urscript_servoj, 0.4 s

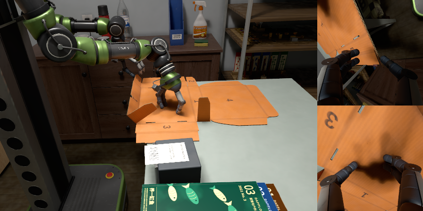R joints -30 11 71 -40 -73 -97, 509 -49 19, -1 0 -100, -72 69 1, 59, tips 0 -38 145, 12 38 146, -12 38 146. L joints 1 -27 113 -12 -90 -28, 352 229 58, 53 -13 -84, -70 48 -52, 48, tips 0 32 145, 12 -33 146, -12 -32 146. Torso joints 748. Base. Camera 488 -889 526, -3 86 -51, 100 1 -4
servoj([-0.5206, 0.1874, 1.2388, -0.6899, -1.2807, -1.7014]) # right
rq_move(136) # right
set_thumb([0.000, -0.038, 0.145]) # right
set_index([0.012, 0.038, 0.146]) # right
set_middle([-0.012, 0.038, 0.146]) # right
servoj([0.0120, -0.4631, 1.9804, -0.2138, -1.5638, -0.4958]) # left
rq_move(158) # left
set_thumb([0.000, 0.032, 0.145]) # left
set_index([0.012, -0.033, 0.146]) # left
set_middle([-0.012, -0.032, 0.146]) # left
set_torso([0.748])
set_base([0.000, 0.000, 0.0000])

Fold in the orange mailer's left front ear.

servoj([-0.5098, 0.1969, 1.1956, -0.6676, -1.2508, -1.7012]) # right
rq_move(107) # right
set_thumb([0.000, -0.047, 0.147]) # right
set_index([0.012, 0.043, 0.147]) # right
set_middle([-0.012, 0.043, 0.148]) # right
servoj([0.0810, -0.2975, 1.8733, -0.1951, -1.6382, -0.7833]) # left
rq_move(185) # left
set_thumb([0.000, 0.026, 0.146]) # left
set_index([0.012, -0.025, 0.146]) # left
set_middle([-0.012, -0.025, 0.146]) # left
set_torso([0.747])
set_base([0.000, 0.000, -0.0005])
